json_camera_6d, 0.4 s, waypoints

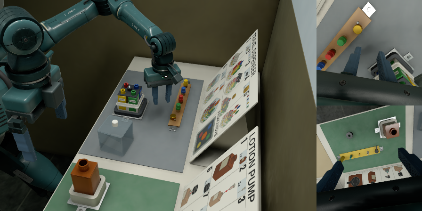R -213 51 619, -1 79 62, 23 -60 76, 110. L 11 -21 1101, -1 78 62, -95 18 -25, 33. Base. Camera 743, 1 -79 -62
{"right": {"position": [-0.213, 0.051, 0.619], "rotation": [-0.973, -0.148, 0.179, 0.232, -0.601, 0.765], "gripper": 0.110}, "left": {"position": [0.011, -0.021, 1.101], "rotation": [0.309, 0.598, -0.740, -0.951, 0.182, -0.249], "gripper": 0.033}, "base": [0.000, 0.000, 0.000]}

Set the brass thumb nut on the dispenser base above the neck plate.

{"right": {"position": [-0.213, 0.051, 0.619], "rotation": [-0.973, -0.149, 0.178, 0.232, -0.602, 0.764], "gripper": 0.110}, "left": {"position": [0.050, 0.014, 1.109], "rotation": [0.448, 0.555, -0.701, -0.894, 0.271, -0.357], "gripper": 0.033}, "base": [0.000, 0.000, 0.000]}
